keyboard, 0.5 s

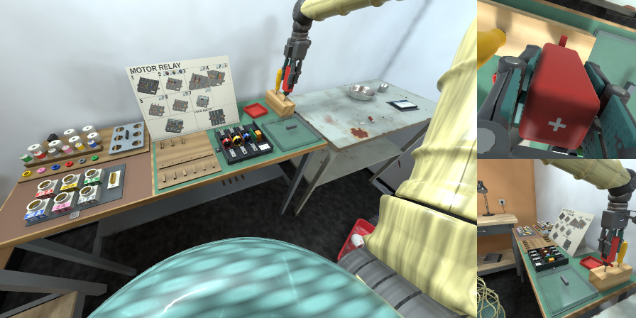R 240 297 785, -1 100 0, 35 0 -94, 42. Camera 482, 0 74 67, 100 0 0

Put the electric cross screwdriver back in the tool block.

> a1 f8 x10
